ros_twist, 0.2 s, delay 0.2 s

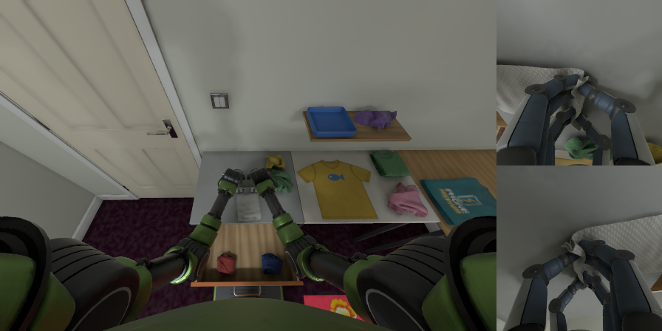R 549 -26 821, -6 12 -99, -100 -1 5, 0, tips 0 -7 140, 12 7 143, -12 8 144. L 548 44 820, -5 -12 -99, 100 2 -5, 0, tips 0 6 140, 12 -7 144, -12 -6 144. Base. Head 0 55. Camera 106 0 1693, 57 0 -82, 0 -100 0

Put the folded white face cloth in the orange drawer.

right_twist: {linear: {x: 0.000, y: 0.000, z: 0.000}, angular: {x: 0.00, y: 0.00, z: 0.00}}
right_gripper: {position: 0.000}
right_thumb: {thumb_x: 0.000, thumb_y: 0.000, thumb_z: 0.000}
right_index: {index_x: 0.000, index_y: 0.000, index_z: 0.000}
right_middle: {middle_x: 0.000, middle_y: 0.000, middle_z: 0.000}
left_twist: {linear: {x: 0.000, y: 0.000, z: 0.000}, angular: {x: 0.00, y: 0.00, z: 0.00}}
left_gripper: {position: 0.000}
left_thumb: {thumb_x: 0.000, thumb_y: 0.000, thumb_z: 0.000}
left_index: {index_x: 0.000, index_y: 0.000, index_z: 0.000}
left_middle: {middle_x: 0.000, middle_y: 0.000, middle_z: 0.000}
cmd_vel: {linear: {x: 0.000, y: 0.000}, angular: {z: 0.00}}
head: {pan: 0.00, tilt: 0.00}
